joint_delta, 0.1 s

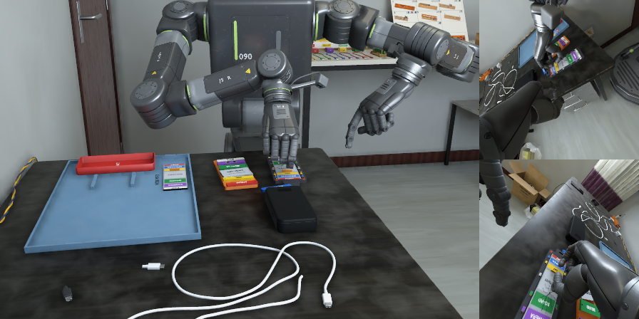R joints 69 8 -71 103 25 -99 69, 488 68 769, 0 0 -100, 99 12 0, 4, tips 18 33 107, 18 61 108, 6 43 74, -10 41 66, -22 39 60. L joints 65 62 -46 107 95 -80 -35, 464 265 822, -3 11 -99, -29 95 11, 0, tips 33 -77 94, 28 -109 121, 6 -41 64, -10 -37 59, -22 -37 55. Torso joints 170. Base. Camera 1502 31 1161, -94 -6 -35, -6 100 -1

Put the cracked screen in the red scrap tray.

R500504494500501506503501t500500500i500500500m499500500r500500500l500500500 L500500500499500500500500t500500500i500500500m500500500r500500501l500500500 B500500500
